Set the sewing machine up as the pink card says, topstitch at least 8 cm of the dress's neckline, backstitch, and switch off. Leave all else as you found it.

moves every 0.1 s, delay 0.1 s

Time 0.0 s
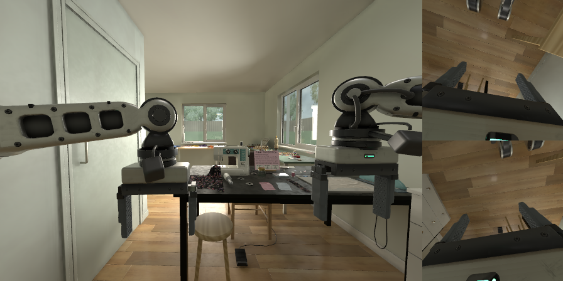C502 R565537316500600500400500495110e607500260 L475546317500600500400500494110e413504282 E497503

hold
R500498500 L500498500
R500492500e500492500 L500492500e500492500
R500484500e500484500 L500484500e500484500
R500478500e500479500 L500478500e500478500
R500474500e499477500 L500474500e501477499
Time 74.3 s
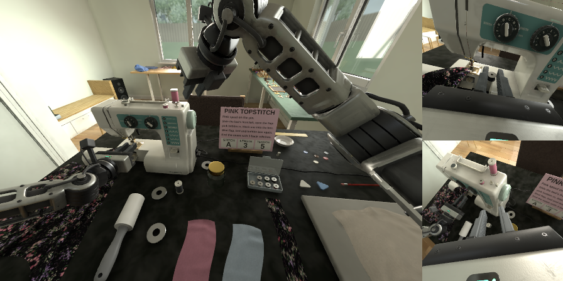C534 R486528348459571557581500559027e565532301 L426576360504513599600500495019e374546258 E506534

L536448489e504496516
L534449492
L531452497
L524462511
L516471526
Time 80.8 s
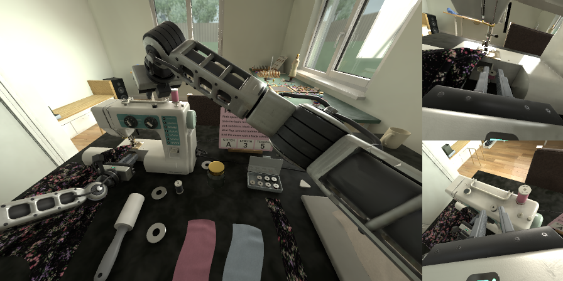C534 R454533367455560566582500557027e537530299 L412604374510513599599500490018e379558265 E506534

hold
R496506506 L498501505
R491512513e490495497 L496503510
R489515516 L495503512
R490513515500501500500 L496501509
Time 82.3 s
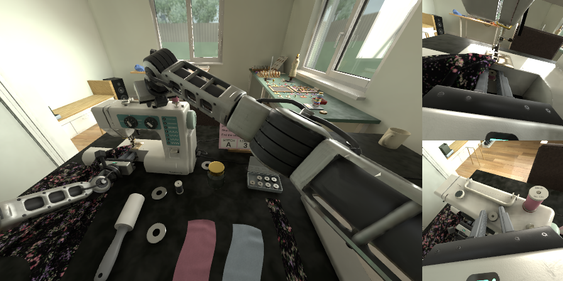C534 R448543375455560566583500556027e528530296 L407606382505513599600500495018e382562269 E506534

L501500505
L501500504
L501500503
hold
hold
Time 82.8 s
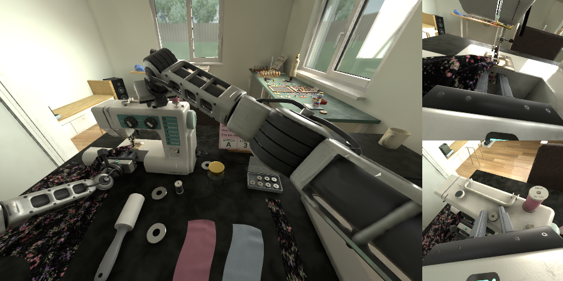C534 R448543375455560566583500556027e528530296 L407606385505513599600500495018e384563271 E506534

hold
L500502500
L500504500
L500507500
L500508500
L500510500
L500512499
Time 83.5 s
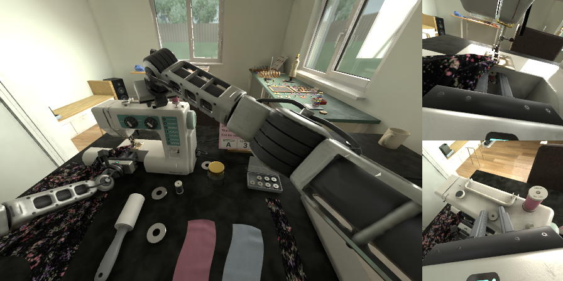C534 R448543375455560566583500556027e527530297 L407606385504511599600500496018e384564272 E506534

L500513499
hold
hold
hold
R499501501500500500489 L500512499496501500510
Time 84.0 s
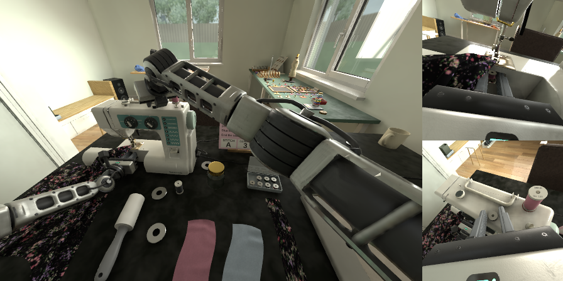C534 R448543375455560566583500556027e527530297 L407606385504510599600500496018e385565272 E506534

L500512499496501500506
hold
R500501501500500500495
L501503499
L501499499499500500500
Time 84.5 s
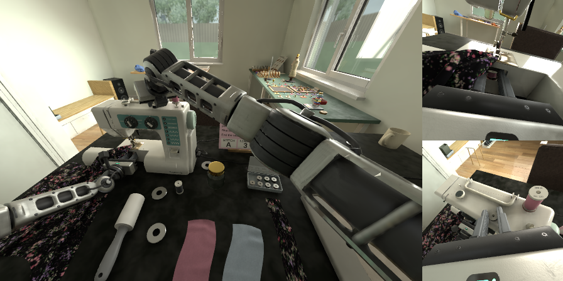C534 R448543375455560566583500556019e528530297 L406608385505512599600500495024e385565272 E506534

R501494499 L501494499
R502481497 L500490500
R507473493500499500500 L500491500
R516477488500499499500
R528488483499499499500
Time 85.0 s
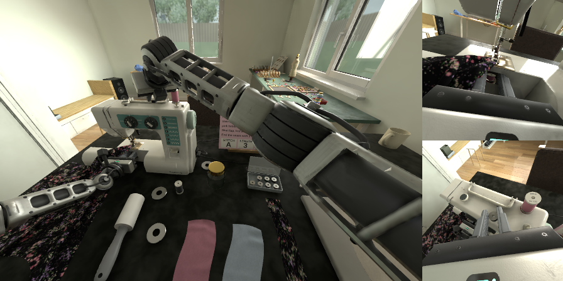C534 R449537374455560566583500556019e529527297 L407606385505513599600500495024e384563271 E506534

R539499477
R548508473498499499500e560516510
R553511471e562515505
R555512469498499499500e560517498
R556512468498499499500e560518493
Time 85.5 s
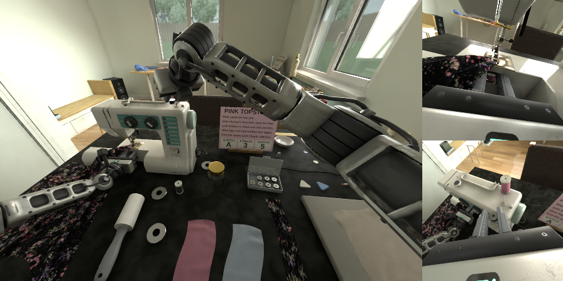C534 R470536362455561565582500557020e556532301 L407606384505513599600500495024e384563271 E506534

R556513469498499499500
R554517473498499499500
R552522477498499499500
R549528482498499499500
R546533486
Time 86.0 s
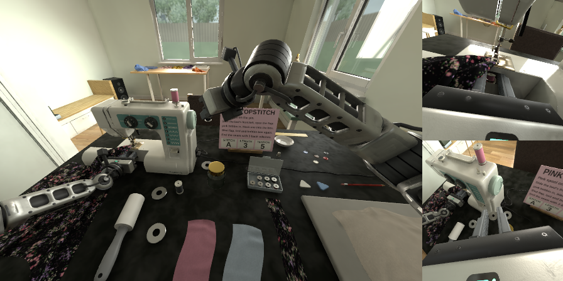C534 R499544347455563563581500559019e585542295 L407606384505513599600500495024e384563271 E506534

R543539492499499499500
R541543496
R539547499499500499500
R538549501499500499500
R538550502
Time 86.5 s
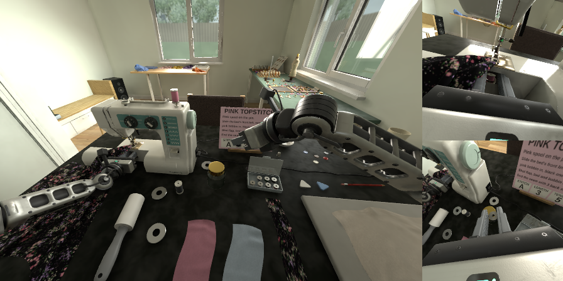C534 R521564343455565561580500560019e606554278 L407606384505513599600500495024e384563271 E506534

R538550502
R538549501499500500500
R538549501499500499500
R538549502
R533544502e509500482
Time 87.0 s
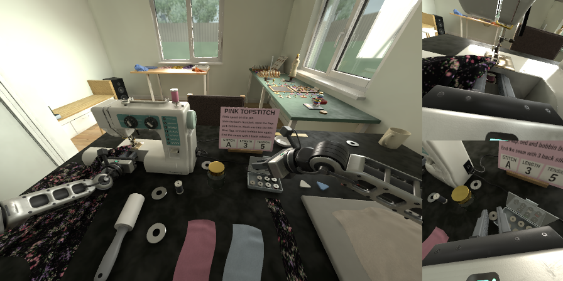C534 R541591344455566560580500560019e616560260 L407606384505513599600500495024e384563271 E506534

R520525500e505498491
R507507500
hold
hold
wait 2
R494502506499499500500 L500498500500500500488
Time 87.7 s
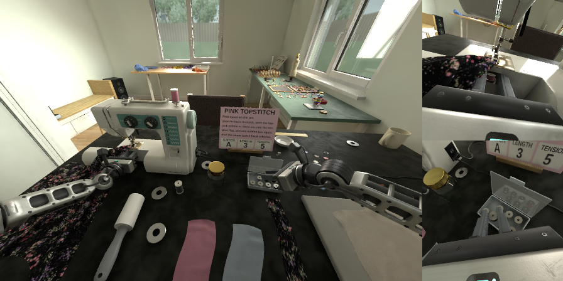C534 R550603344456567560580500560019e619560255 L407605384505513599600500495024e384563271 E506534

R489505512
R487507516
R488508515500501500500
R490509512 L501501500
R492511510 L501506500
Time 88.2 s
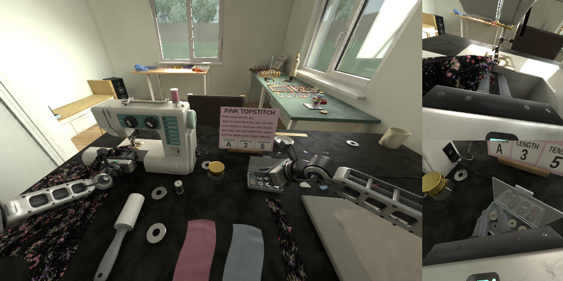C534 R545605350455567559580500560019e614564261 L407605384505513599600500495013e384562270 E506534

R494512508 L501511500
R496513506 L501516500
R498511503 L501520499
R499509501 L502524499
R499507501 L502525499
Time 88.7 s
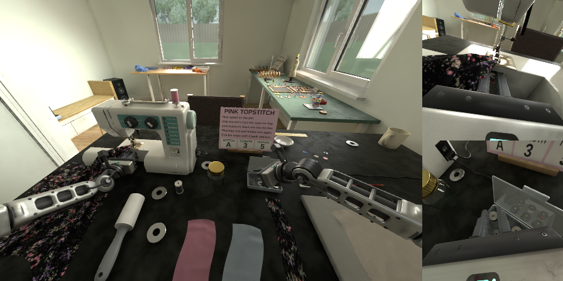C534 R542611355455567559580500560019e610568265 L406606386504510599600500496013e385565272 E506534

R499507502
R499508502
R499507501
R500505501
hold
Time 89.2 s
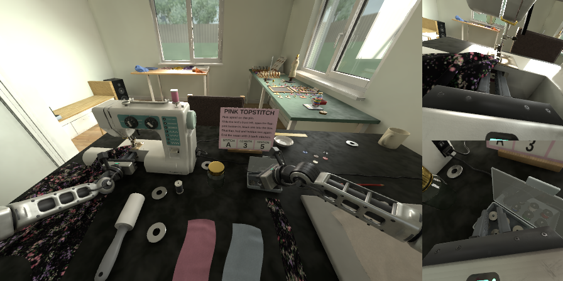C534 R542614355455567559580500560019e609569265 L405607386504507600600500496012e385566272 E506534

hold
hold
hold
R500502502499500500510 L504515499
R500501502499500500503 L504508499
R500495502 L504502496
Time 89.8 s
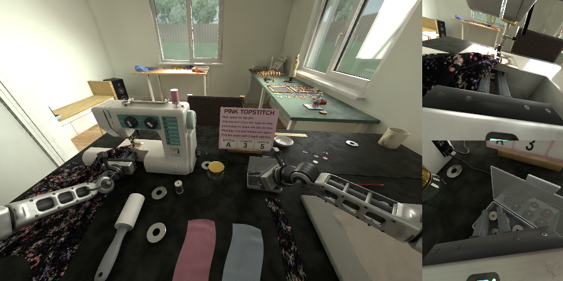C534 R542614354455567559580501560024e609569264 L406607385504509600600500496012e385565272 E506534

R500488501 L504498492
R502482500500503499500 L505497485498502500500
R505481498499508499500 L503499479499502500500
R510479495496517499500 L506501477499503500500
R517476493494525498500 L509501478500504500500
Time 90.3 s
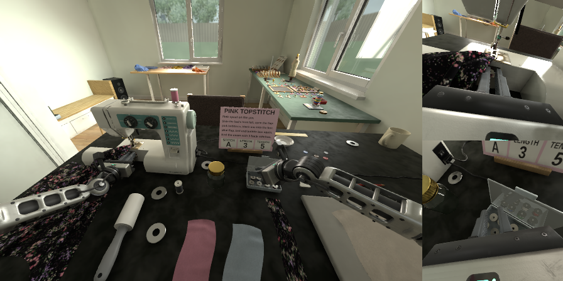C534 R544607354461569561585501553022e611567264 L407605378506513599600500494012e381561267 E506534

R521474492493529498500 L507501486500503500500
R521474491493531498500
R521474490493531498500e494493514
R519476490493528498500e492491517
R512485494495518498500 L500500500
